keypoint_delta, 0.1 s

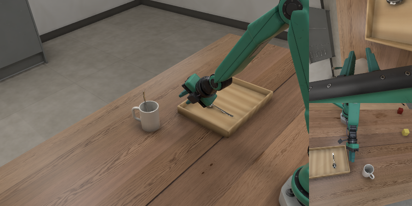R 63 640 911, -45 67 59, 66 69 -29, 26. Camera 749, -5 58 81, 100 8 0

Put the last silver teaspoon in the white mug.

R526494515538536494520527460
